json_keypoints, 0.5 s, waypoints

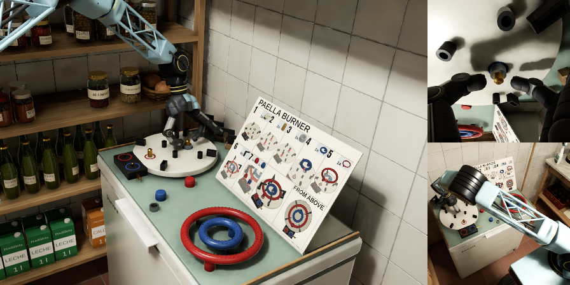R 819 254 914, 5 -29 -96, 100 1 6, 37, tips 0 -32 158, 30 121 160, 0 29 160, -30 122 159. Base. Camera 119 -906 1623, 51 73 -46, 83 -55 5
{"arm": {"points": [812.3, 288.5, 1028.6, 790.2, 253.8, 912.3, 847.5, 254.2, 915.4], "thumb": [0.0, -31.5, 157.6], "index": [30.3, 121.2, 160.2], "middle": [0.0, 29.2, 160.2], "ring": [-30.3, 121.9, 159.5]}, "base": [0.0, 0.0, 0.000]}

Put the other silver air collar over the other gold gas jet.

{"arm": {"points": [743.2, 219.6, 1062.3, 741.7, 207.1, 939.6, 797.9, 207.6, 952.4], "thumb": [0.0, -31.9, 157.7], "index": [30.3, 123.7, 157.6], "middle": [0.0, 29.4, 160.1], "ring": [-30.3, 125.7, 155.9]}}
